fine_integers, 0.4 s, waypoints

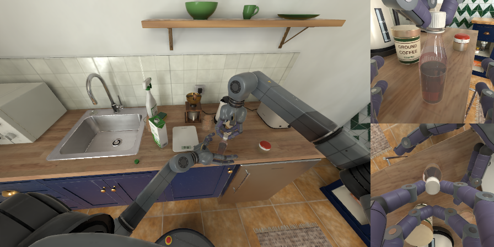R 618 -50 141, 0 0 -100, 0 100 0, 16, tips 23 -17 175, 22 19 175, -22 6 173, -22 -6 173. L 593 -44 48, 71 -67 -21, -68 -73 -1, 151, tips 22 88 176, 22 -87 176, -22 -87 176, -22 87 176. Camera 130 24 609, 71 22 -67, 29 -96 0
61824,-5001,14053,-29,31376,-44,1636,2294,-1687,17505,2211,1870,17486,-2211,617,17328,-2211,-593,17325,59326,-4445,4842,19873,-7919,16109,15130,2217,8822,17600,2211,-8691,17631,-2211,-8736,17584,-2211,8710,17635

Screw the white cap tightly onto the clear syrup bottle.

61837,-5004,14035,108,31377,-44,1812,2302,-1895,17482,2211,2042,17505,-2211,920,17402,-2211,-884,17399,58211,-3424,5323,19870,-7920,16109,12848,2217,7306,17556,2211,-7252,17558,-2211,-7176,17532,-2211,7282,17606
